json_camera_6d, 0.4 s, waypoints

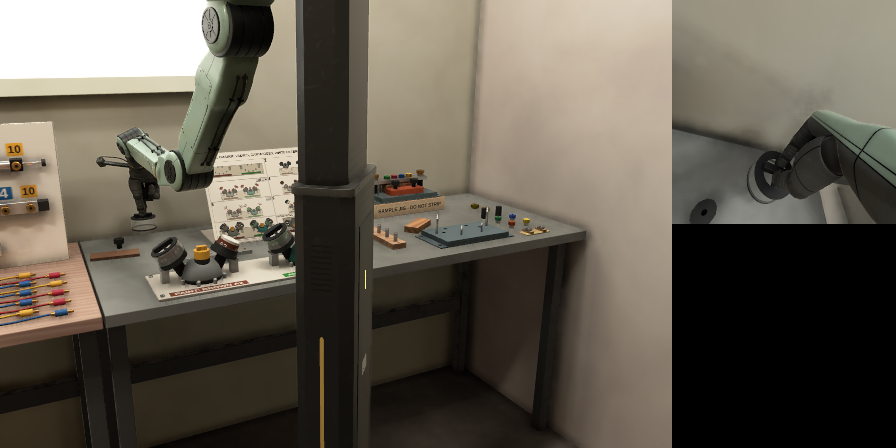R -598 -42 1899, 0 96 28, -6 -27 96, 0, tips 19 41 149, 22 67 151, 8 53 77, -13 51 68. Base. Camera 568, 0 -96 -27
{"arm": {"position": [-0.598, -0.042, 1.899], "rotation": [-0.998, 0.018, -0.059, -0.062, -0.275, 0.960], "gripper": 0.000, "thumb": [0.019, 0.041, 0.149], "index": [0.022, 0.067, 0.151], "middle": [0.008, 0.053, 0.077], "ring": [-0.013, 0.051, 0.068]}, "base": [0.000, 0.000, 0.000]}

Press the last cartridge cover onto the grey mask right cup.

{"arm": {"position": [-0.554, -0.067, 1.856], "rotation": [-0.996, -0.016, -0.087, -0.080, -0.257, 0.963], "gripper": 0.000, "thumb": [0.020, 0.051, 0.146], "index": [0.024, 0.056, 0.147], "middle": [0.008, 0.054, 0.075], "ring": [-0.013, 0.051, 0.067]}, "base": [0.000, 0.000, 0.000]}
